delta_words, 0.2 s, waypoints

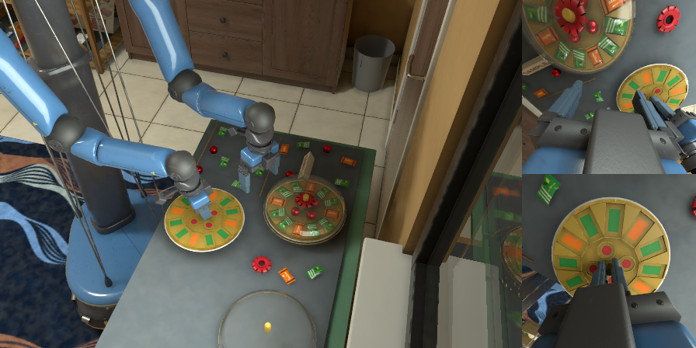R -155 1140 880, 18 98 10, 49 0 -87, 13. L 1 1051 932, 0 100 0, -75 0 -66, 94. Base. Camera 1211, 0 74 67, 100 0 0

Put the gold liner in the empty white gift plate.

R right 0 open 15 L right 0 B500500500
